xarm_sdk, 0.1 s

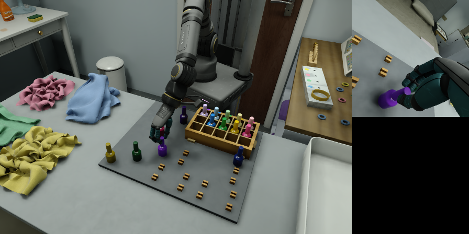R 530 181 869, 0 0 -100, 100 -8 0, 14, tips 13 27 105, 20 54 105, 6 53 105. Base. Camera 948 589 1439, -59 -50 -64, -65 76 1
arm.set_servo_cartesian([529.8, 181.3, 869.0, -179.8, 0.0, 85.5])
arm.set_gripper_position(147)
arm.move_thumb(12.8, 26.9, 104.8)
arm.move_index(20.3, 53.6, 105.2)
arm.move_middle(5.8, 53.5, 105.0)
base.move(0.0, 0.0, 0.0)

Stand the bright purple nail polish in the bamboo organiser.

arm.set_servo_cartesian([530.5, 181.4, 865.4, -179.9, 0.0, 85.5])
arm.set_gripper_position(55)
arm.move_thumb(12.8, 31.9, 104.8)
arm.move_index(20.3, 49.5, 105.2)
arm.move_middle(5.8, 48.5, 105.0)
